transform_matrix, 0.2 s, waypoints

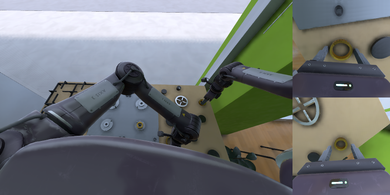R 558 -344 906, 0 0 -100, 85 -53 0, 64. L 241 -127 875, 0 0 -100, 100 -9 0, 86. Base. Head 10 58. Camera 124 8 1532, 52 9 -85, 17 -98 0
right matrix: 0.532 0.847 0.003 0.558 0.847 -0.532 0.001 -0.344 0.002 0.002 -1.000 0.906; gripper: 0.064
left matrix: 0.087 0.996 -0.002 0.241 0.996 -0.087 0.002 -0.127 0.002 -0.002 -1.000 0.875; gripper: 0.086
base: 0.000 0.000 0.000
head: 0.174 1.014

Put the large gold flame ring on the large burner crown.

right matrix: 0.531 0.847 0.002 0.558 0.847 -0.531 0.001 -0.344 0.002 0.002 -1.000 0.906
left matrix: 0.087 0.996 -0.002 0.241 0.996 -0.087 0.003 -0.126 0.003 -0.003 -1.000 0.874; gripper: 0.066
head: 0.175 1.014
